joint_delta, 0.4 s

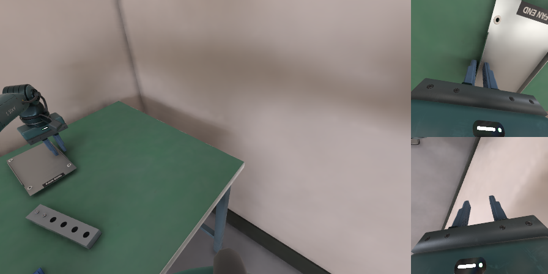R joints 112 106 -78 134 -84 96 -74, 306 -412 1070, 41 -1 -91, 89 22 40, 43. L joints 74 45 -73 24 -100 82 -144, 539 569 827, 0 0 -100, -85 52 0, 16. Torso joints 361. Base. Head 6 41. Camera 113 9 1298, 75 8 -65, 10 -99 0

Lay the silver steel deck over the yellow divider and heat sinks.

L499499500498500499499486 B500500500
